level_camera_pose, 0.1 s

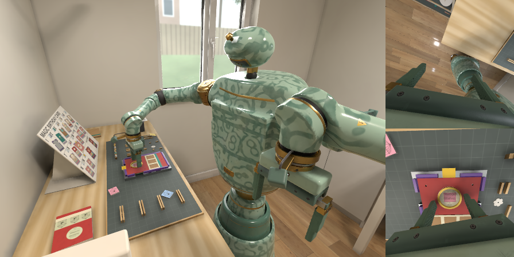R -273 504 782, 0 100 0, -58 0 82, 66. L 186 305 288, 1 100 1, -55 0 83, 110. Base. Camera 555, 0 39 92, 100 -1 0
R432626445500600500442500582066 L546576322501600501445500583110 B500500500

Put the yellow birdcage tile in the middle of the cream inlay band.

R432624448499600499443500582066
